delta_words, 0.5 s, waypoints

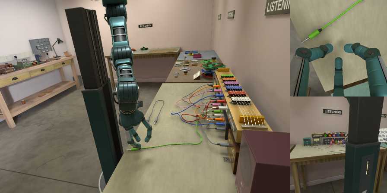R -58 418 556, 24 97 1, 55 -13 -82, 28, tips 0 -22 153, 19 11 152, -19 11 152. Base. Camera 505, -4 38 92, 100 10 0

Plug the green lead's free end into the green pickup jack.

R left 23 down 54 away 43 tipaway 2 cw 16 tipleft 12 open 1t500500500i500500500m500500500
